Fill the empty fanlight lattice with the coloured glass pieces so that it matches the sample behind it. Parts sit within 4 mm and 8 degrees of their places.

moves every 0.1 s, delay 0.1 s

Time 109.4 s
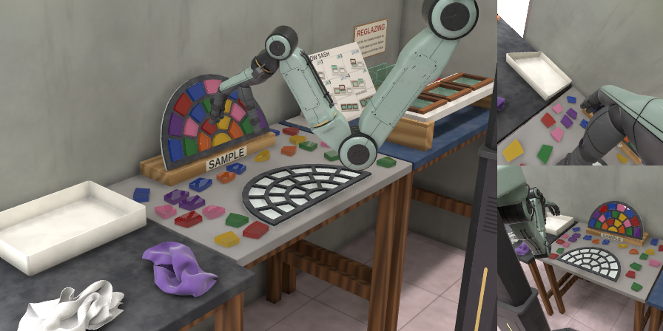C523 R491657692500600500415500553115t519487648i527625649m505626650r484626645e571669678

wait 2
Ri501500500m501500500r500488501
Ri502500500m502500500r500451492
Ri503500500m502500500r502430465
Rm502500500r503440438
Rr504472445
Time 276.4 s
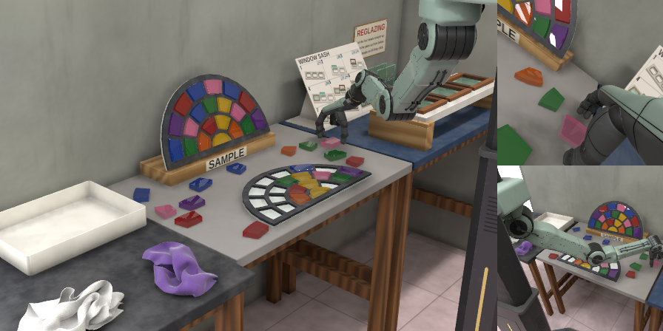C523 R578728854500600500429500570072t519510649i531601650m508601650r487548580e612662751

R500505500t500511500i500489500m500489500
Rt500510500i500489500m500489500
Rt500509500i500489500m500489500
Rt500509500i500495500m501494500
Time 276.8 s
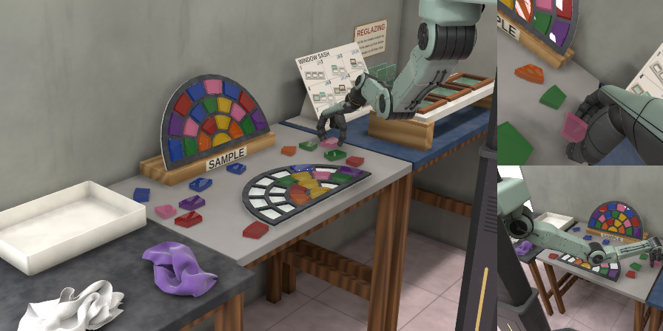C523 R578729854500600500429500570049t519522649i531590650m508590650r487548580e612661752

Rt500498500m501498499
Rt500503499i500498499m500497498r500500499
Rt501508498i500495499m499494498r500500497
R500498500t501514497i499494498m499493498r500500496
R500494500t501513498i499494499
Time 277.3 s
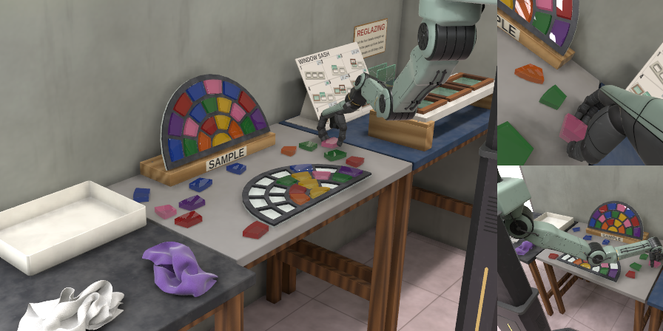C523 R578729854500600500429500570044t519523649i531586650m508586650r487548579e612662752

R500489500t501514498i499493499m500492498r500500496
R500483500
R498478497r500500497
R494476491r500501497
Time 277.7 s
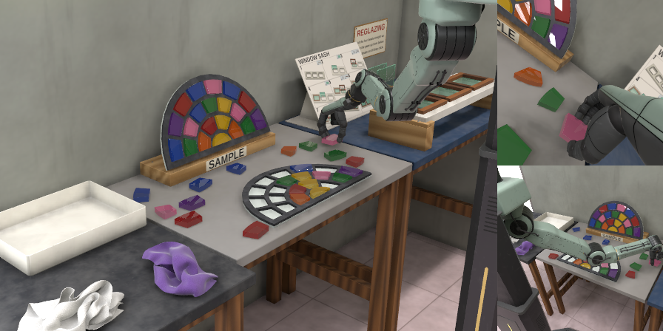C523 R578725854500600500429500570043t520524649i530586650m508585650r487548574e612662751

R489478483500501500500
R484482474500502500500r500501497
R479485467500502500500
R474488461500502500500r500501498
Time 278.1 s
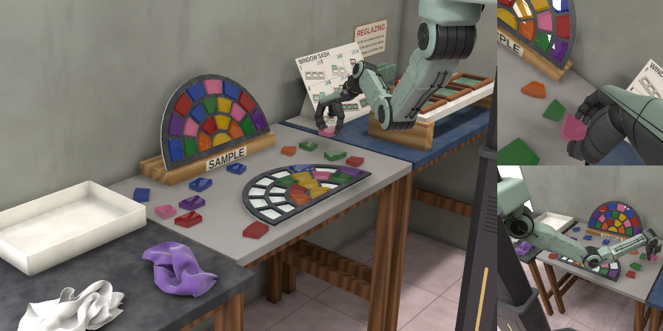C523 R573715847499600501430499571043t520524649i530585650m508585650r487549570e611669744

R471491455500502501500
R469494451500503501500r500502498
R467495449500503501500
R466498448500503500500
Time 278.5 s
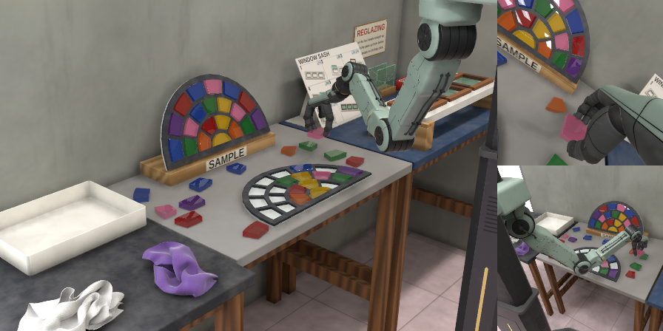C523 R560711828499600502433497574043t520524649i530585650m508585650r487551568e606680729

R467500449500503500500
R467502449499502501500
R467504449499502501500
R468507449500503501500
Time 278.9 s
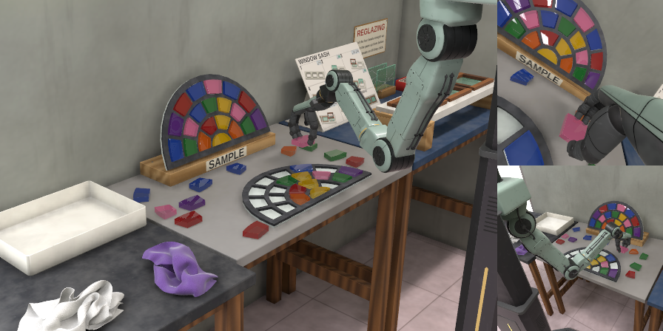C523 R545711806498600503436496577043t520524649i530585650m508585650r487552567e603688712

R468510450500503501500
R473513458500502500500
R480515468500501500500
R487514480500501501500
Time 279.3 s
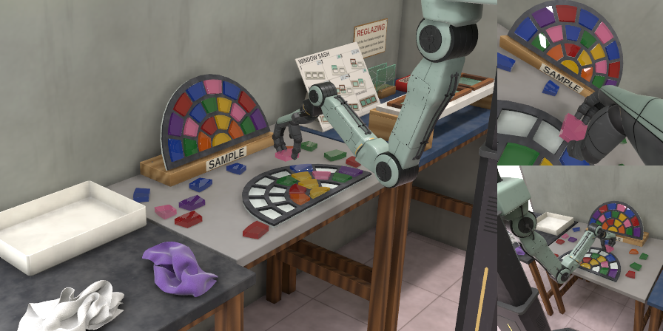C523 R530716783498600504440495580043t520524649i530585650m508585650r487552567e603693696

R493513489
R496509495
R499505498
R500502500
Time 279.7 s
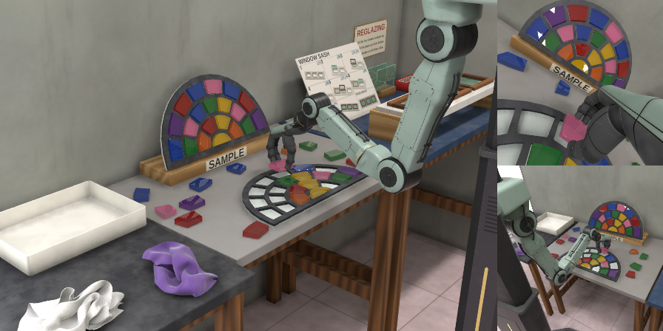C523 R527721779497600504441495580043t520524649i530585650m508585650r487552567e604693694

hold
hold
R500505501499499500500
R499511502498499500500
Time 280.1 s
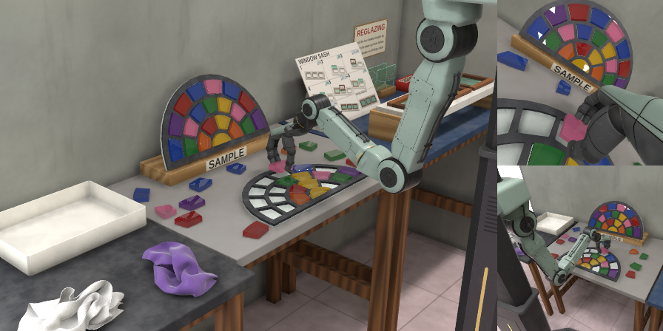C523 R527721779497600504441495580043t520524649i530585650m508585650r487552567e604693694

R499511502
R500506500499500500500
R501502498498500499500
R501501498497500498500t500514498i500493499m500494499
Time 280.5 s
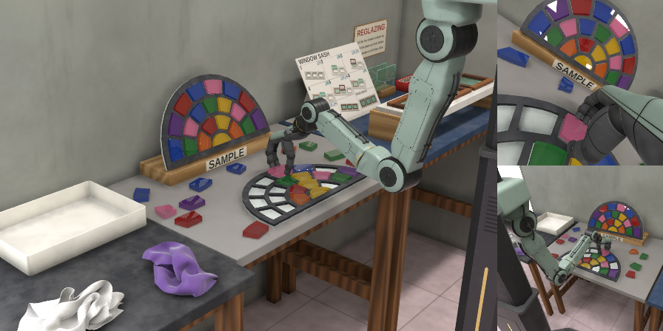C523 R527726779497600502440497580043t520524649i530585650m508585650r487552567e604693694

hold
R501500499
hold
Rm500492497
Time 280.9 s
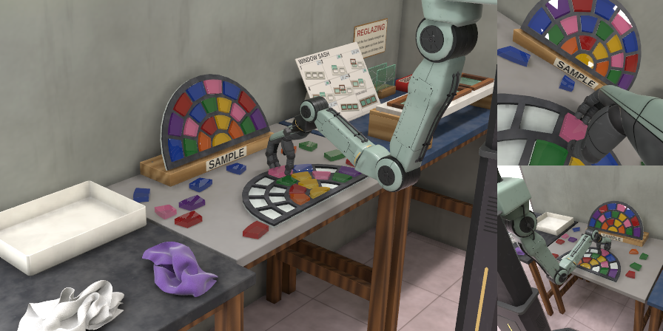C523 R527726779499600499440500580042t520525649i531586650m508586651r487552567e603693695

hold
Rt500508499i499495499m500494499
R500501499t500502500i500499500m500499500
Rt500499500i500501500m500501500
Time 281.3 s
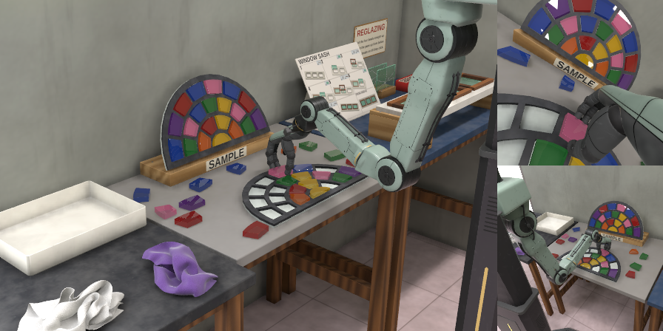C523 R527726779499600499440500580043t520525649i531586650m509587651r487552567e603693695

hold
R501500499t500498500i500501500m499500500
R501496499m499500500
R500490499t500494500i500503500m500503500
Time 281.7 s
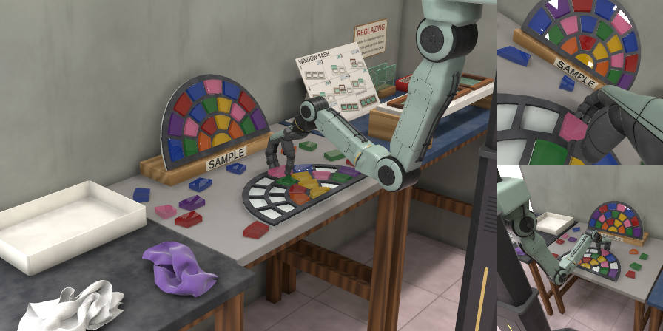C523 R527726779499600499440500580045t520525649i531589650m508589651r487552567e603693695

R500484500t500490500i500507499m500508499r500498504
R501481503t500490500i499509499m500510499r500498506
R504478510t500490500i499510500m500510499r500499506
R508477521500499500500t500490500i500510500m500509500r500499507
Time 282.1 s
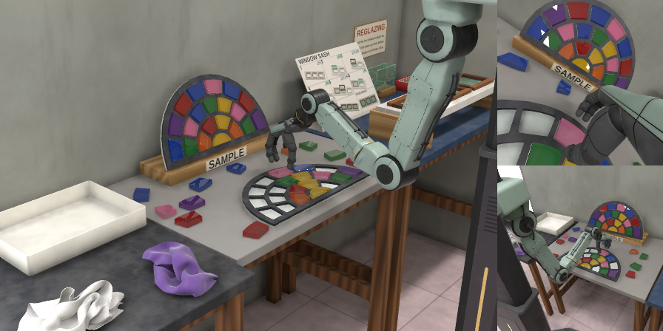C523 R528717780499600499440500580066t519513649i531598650m508599650r487550573e602692698

R514479536i500508500m500507500r500499506
R519484548500499499500m500505500r500499505
R523489557500499499500
R525494562500498500500
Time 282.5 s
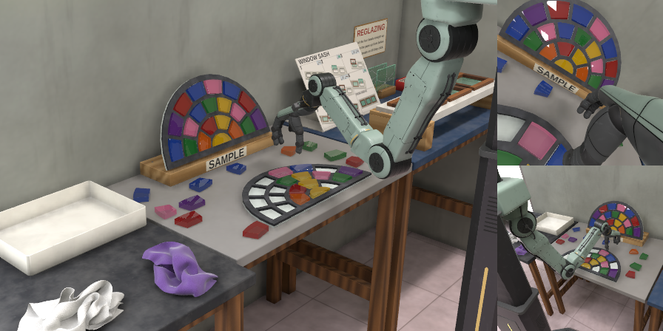C523 R535710797499600499439500579081t519506649i531606650m508606650r487549579e599689707

R526498564r500500501
R526502563501499500500
R524507559
R522511555502499500500
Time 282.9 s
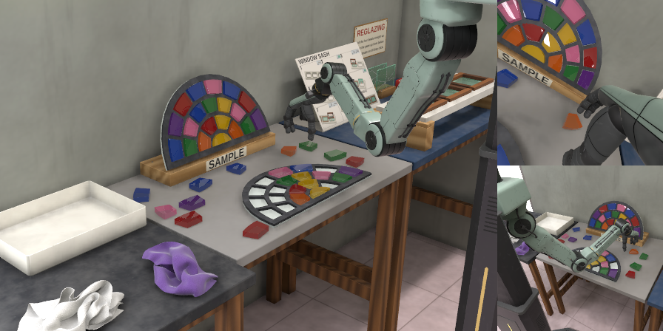C523 R547710825499600498437501577082t519506649i531606650m508607650r487549580e600680726

R519515546
R514517536
R509517523501500500500
R504515511
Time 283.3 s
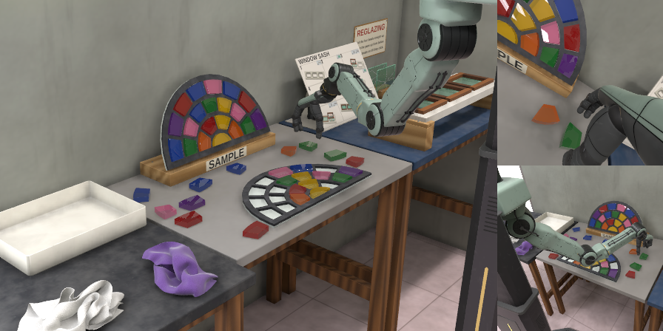C523 R555717843500600499436501577082t519506649i531606650m508607650r487549580e602670741

R501511504
R500506500
hold
R499501500
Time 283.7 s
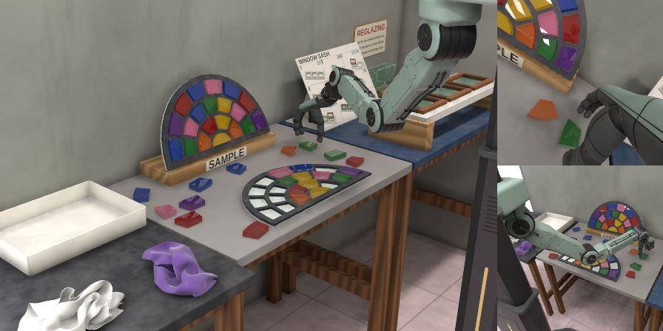C523 R556721845500600499436500577082t519506649i531606650m508607650r487549580e602668743

hold
hold
R500511499501499500500t500502500i500498500m500498500
R500522499t500506500i500494500m500495500
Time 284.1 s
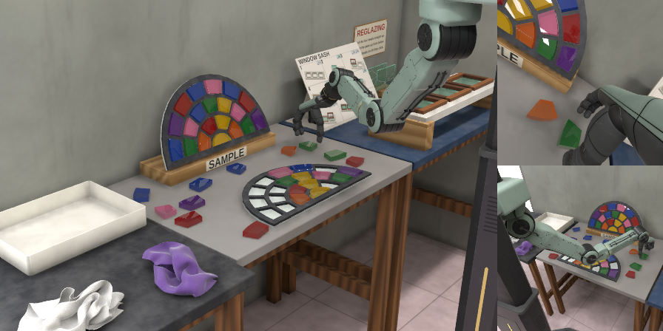C523 R556721845500600500435500576082t519506649i531606650m508607650r487549580e602669743

R500521500t500509500i500491500m500491500
R500511501t500511500i500489500m500490500
R500504500t500511500i500489500m500489500
R500501499t500510500i500489500m500489500
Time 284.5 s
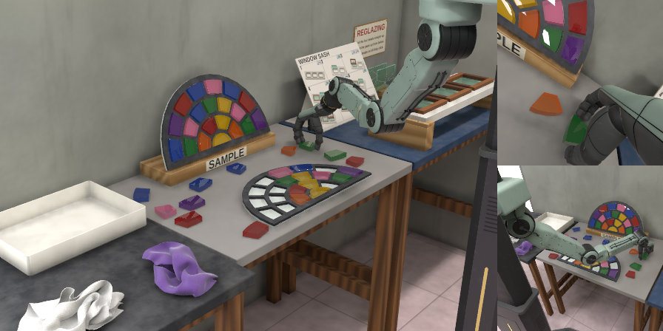C523 R556729845500600500435500576061t520516649i531595650m508597650r487549580e602669743

Rt500508500i500495500m500495500
Rt500497500i500501500m500495500
Rt501502499i500498499m500499499r500500499
R500498500t501508499i499494499m500497499r500500496
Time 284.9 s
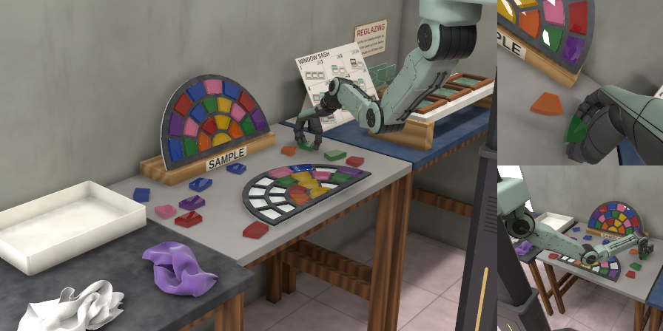C523 R555729845500600500435500576052t519520649i531591650m508589650r487549580e602669742

R500493500t501514498i499493499m500496498
R500485500r500500496
R500479498t501514498i500491499m500494499r500500497
R498477490r500500497
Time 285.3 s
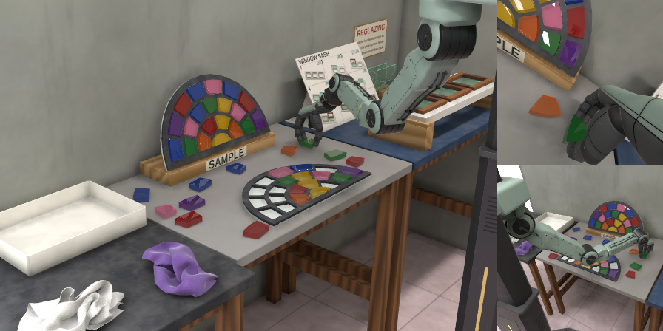C523 R556725845500600500435499576048t520522648i530590650m508588649r487549575e602669742

R495478480r500500497
R493481468499501500500r500501497
R492486459499502500500
R490489451499502500500i499492499r500501497
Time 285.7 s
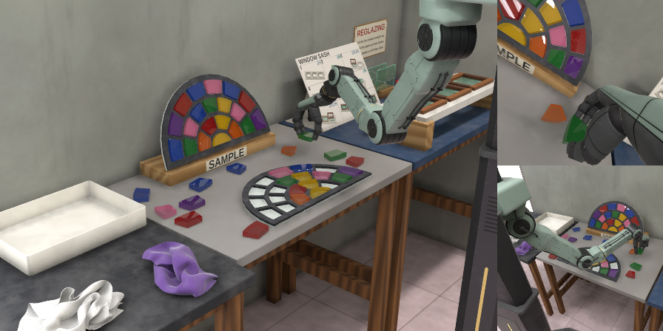C523 R553715832499600501436499577048t519522648i531590650m508587650r487550571e602677732

R489491445498502500500
R488493440498502500500r500501497
R488495437498503500500
R488496435498503501500
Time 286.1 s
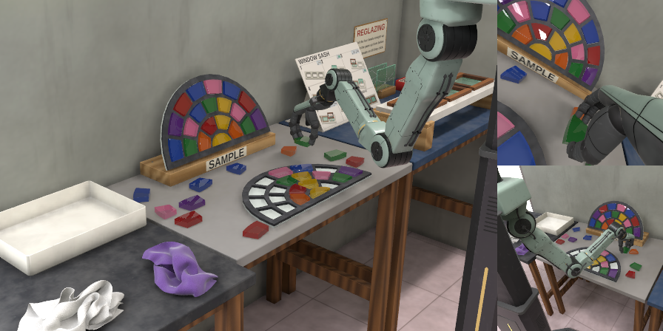C523 R547712806499600500440499580048t519522648i531590650m508587650r487551568e603688713

R487497434498502501500
R487498434498502500500
R487500434498503500500
R486501434498503501500
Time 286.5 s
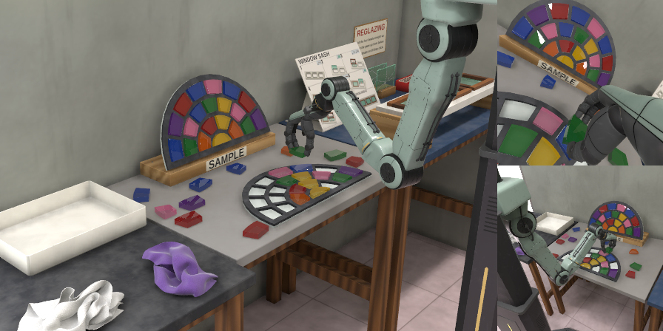C523 R542711781498600499443499582048t519522648i531590650m508587650r487551568e606693698

R487502434498502501500
R488503435498502500500
R488505437498502500500
R488506440498502501500
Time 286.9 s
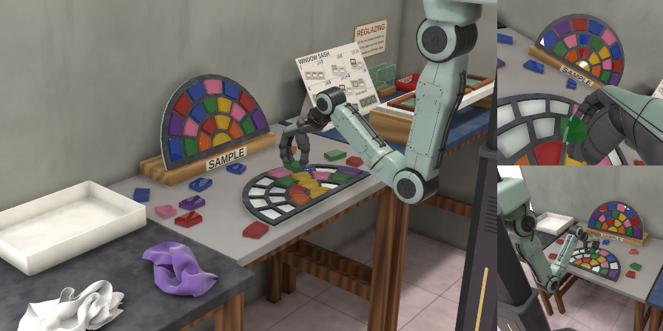C523 R536711752497600498446499584048t519522648i531590650m508587650r487551568e613696682

R488508443498502501500
R489509446498502501500
R491511452
R492513459498501500500
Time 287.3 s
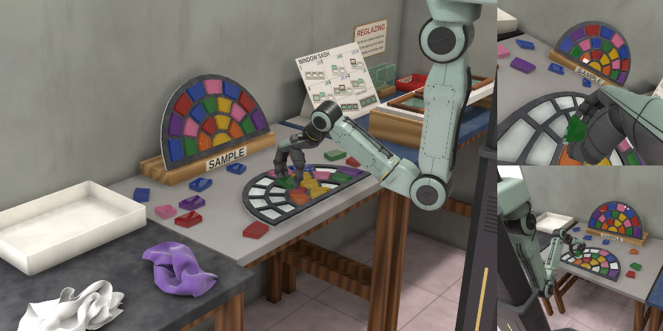C523 R531715728495600497449500586048t519522648i531590650m508587650r487551568e622696674

R494514471
R496512483499501501500
R498509492
R500506497
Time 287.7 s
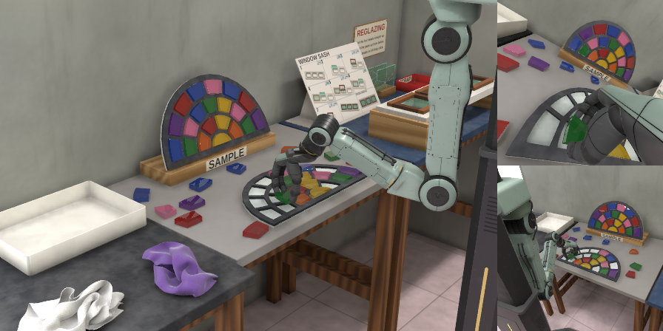C523 R528721717494600497451500587048t519522648i531590650m508587650r487551568e627696673

R500503499499499500500
hold
hold
R499506500500501500500
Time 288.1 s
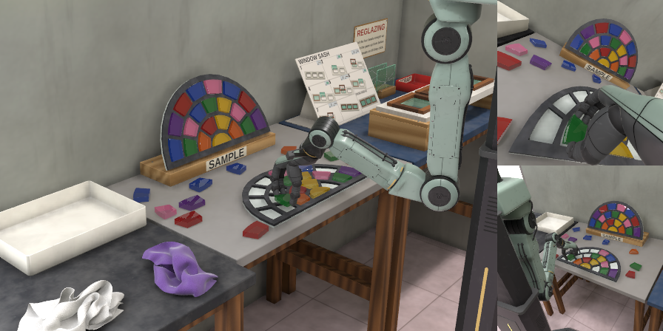C523 R528722716495600496450501587048t519522648i531590650m508587650r487551568e627696673

R499512501500502501500
R500511501
R501506501500501500500
R501503500501501498500
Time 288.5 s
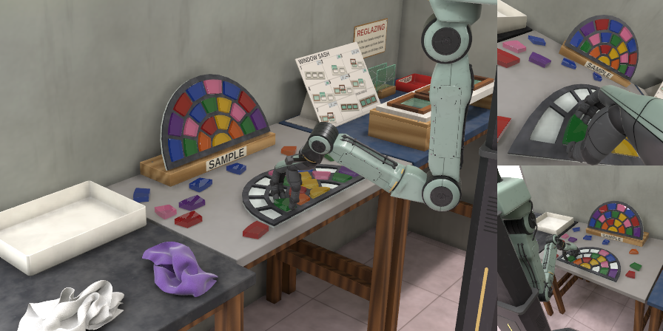C523 R528726717494600496452501588048t519522648i531590650m508587650r487551568e628696673

R501501500503500496500
R500500500503500495500
R498499499503500496500
R499499499502500497500
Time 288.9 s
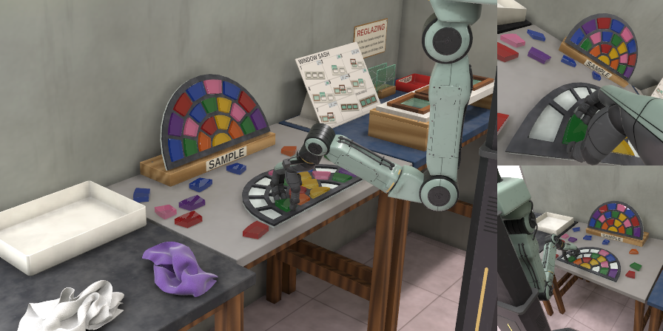C523 R528726717499600499452500588048t519522648i531590650m508587650r487551568e627696674

R500500500
hold
hold
R500500500t502510499i499494499m500496499r500501500
R501501500t501503500i500498500m500499500
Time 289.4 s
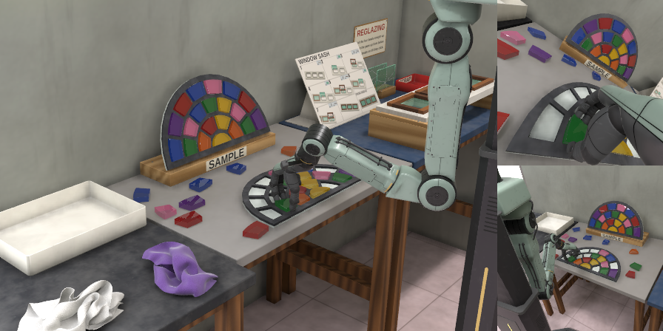C523 R528726717501600501452500588048t519522648i531590650m508587650r487551568e625696674

R501501501t500499500i500501500m500501500r500499500
R501500501r500499500
R501496500i500501500m500501500
R500490500t500499500i500501500m500501500
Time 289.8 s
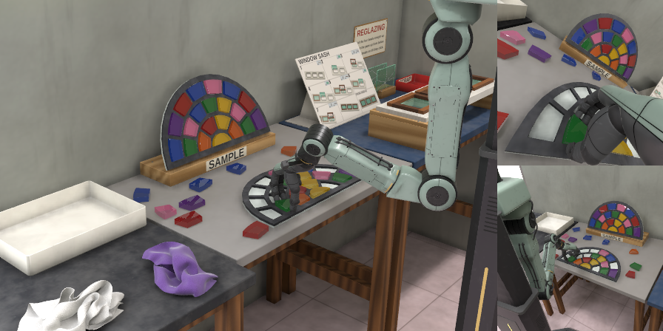C523 R528726717501600501452500588051t520520649i531591650m508588650r487550568e626696674

R500485500t500497500i500504500m500506500r500499504
R499482499500499500500t500494500i500507500m500509500r500499506
R497480496500498500500t500491500i500509500m500511500r500499506
R494479490500496500500t500491500i500508500m500509500r500499507
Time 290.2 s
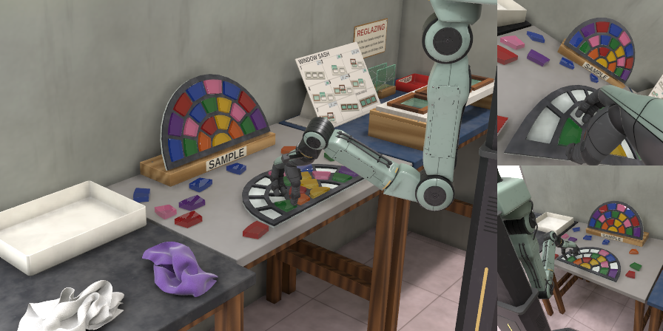C523 R528720717501600501452500588058t520517649i531595650m508594650r487549571e624696674

R487480479500491500500t500494500r500499506
R480483468500487500500t500498500
R476490460499484500500r500500502
R473496457499482500500
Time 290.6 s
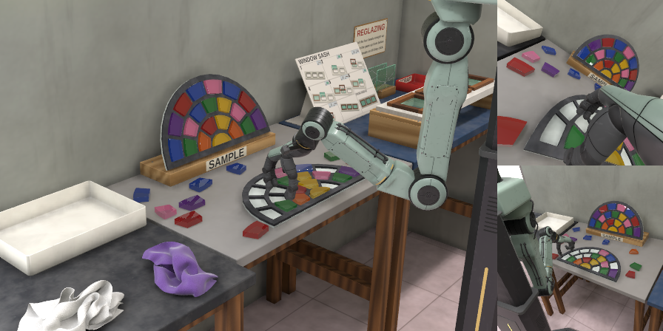C523 R523712708501600501441499581074t519509649i531602650m508602650r487548579e618696675

R473504456499481500500r500500501
R474510458499482500500
R479516466499485500500
R485518475498489501500
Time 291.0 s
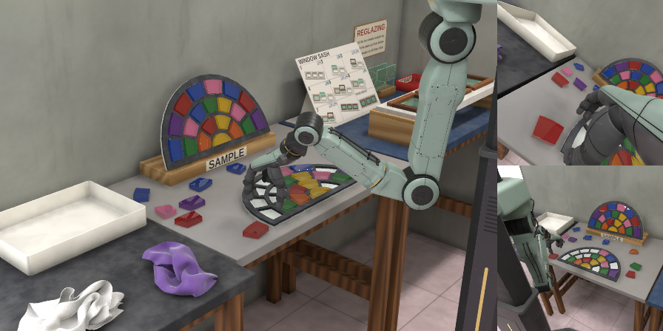C523 R511713689501600501421500562074t519509649i531602650m508603650r487548580e613696675

R491517485498494501500
R496514493499497501500
R499509498
R500505500
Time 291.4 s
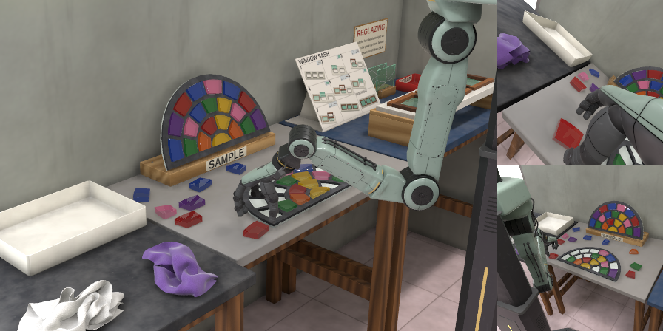C523 R506720682501600500415500552074t519509649i531602650m508603650r487548580e613696675

hold
hold
hold
R500512500t500504500i500497500m500496500
